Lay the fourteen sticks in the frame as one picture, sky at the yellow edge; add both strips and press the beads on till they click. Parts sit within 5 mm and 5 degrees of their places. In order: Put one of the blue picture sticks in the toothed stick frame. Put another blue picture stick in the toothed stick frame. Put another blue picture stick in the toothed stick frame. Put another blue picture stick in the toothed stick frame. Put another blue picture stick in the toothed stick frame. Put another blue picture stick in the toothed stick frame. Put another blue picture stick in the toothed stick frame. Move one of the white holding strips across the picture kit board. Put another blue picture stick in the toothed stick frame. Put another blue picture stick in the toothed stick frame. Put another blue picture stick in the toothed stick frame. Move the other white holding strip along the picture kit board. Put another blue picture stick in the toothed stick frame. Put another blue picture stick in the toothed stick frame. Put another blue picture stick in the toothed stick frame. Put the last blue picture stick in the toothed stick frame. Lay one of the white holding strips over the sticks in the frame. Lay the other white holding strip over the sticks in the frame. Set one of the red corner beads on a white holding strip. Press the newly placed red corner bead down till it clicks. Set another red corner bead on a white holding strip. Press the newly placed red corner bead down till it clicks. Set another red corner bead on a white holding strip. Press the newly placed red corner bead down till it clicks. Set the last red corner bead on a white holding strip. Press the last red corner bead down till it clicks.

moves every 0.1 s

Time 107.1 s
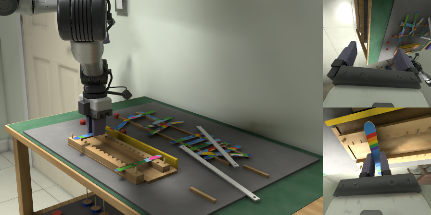C517 R453611540500600500566500425017e459520471 L437568674526592470558460429094e352520653

R500509501
R500507500
hold
hold
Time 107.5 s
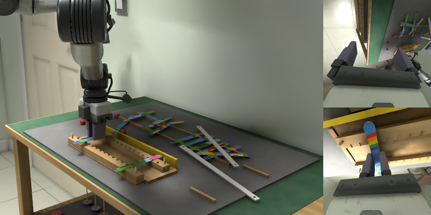C517 R453613540500600500566500425017e459521472 L437568674526592470558460429094e352520653

hold
hold
R500503500
R500506500
R500506500
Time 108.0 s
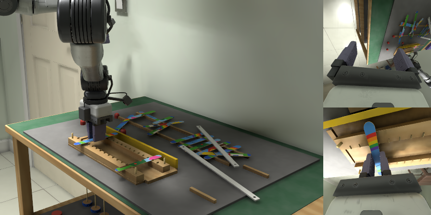C517 R453615540500600500566500425017e459522473 L437568674526592470558460429094e352520653

R500505500
R500503500
R500502500
hold
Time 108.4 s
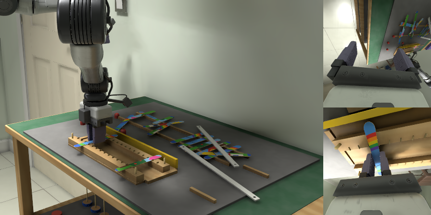C517 R453616540500600500566500425017e458522474 L437568674526592470558460429094e352520653

hold
hold
R500500500500500500506
hold
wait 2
